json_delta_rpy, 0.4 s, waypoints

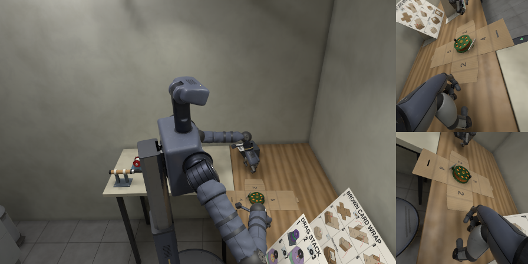R 347 -167 42, -14 -12 -98, 72 67 -19, 25, tips 16 19 107, 16 75 108, 6 44 74, -10 40 66, -21 39 60. L 495 288 41, -4 17 -98, -19 96 18, 25, tips 17 -19 106, 17 -75 108, 6 -43 75, -10 -40 66, -21 -39 59. Base. Camera -97 -982 1192, 18 83 -52, 97 -25 -6

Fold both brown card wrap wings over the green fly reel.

{"right": {"position": {"x": 65.1, "y": 50.2, "z": -17.2}, "rotation": {"roll": 11.2, "pitch": -12.3, "yaw": -0.2}, "thumb": {"thumb_x": 0.5, "thumb_y": 0.3, "thumb_z": 0.1}, "index": {"index_x": -0.1, "index_y": -0.2, "index_z": 0.3}, "middle": {"middle_x": 0.0, "middle_y": 0.0, "middle_z": 0.3}, "ring": {"ring_x": 0.0, "ring_y": 0.0, "ring_z": 0.3}, "little": {"little_x": 0.3, "little_y": 0.3, "little_z": -0.1}}, "left": {"position": {"x": 27.0, "y": -68.2, "z": -16.7}, "rotation": {"roll": -15.6, "pitch": -3.3, "yaw": -0.6}, "thumb": {"thumb_x": -0.3, "thumb_y": 0.2, "thumb_z": 0.4}, "index": {"index_x": 0.0, "index_y": -0.1, "index_z": 0.0}, "middle": {"middle_x": 0.0, "middle_y": 0.0, "middle_z": 0.1}, "ring": {"ring_x": -0.1, "ring_y": -0.1, "ring_z": -0.1}, "little": {"little_x": 0.3, "little_y": 0.0, "little_z": -0.2}}}
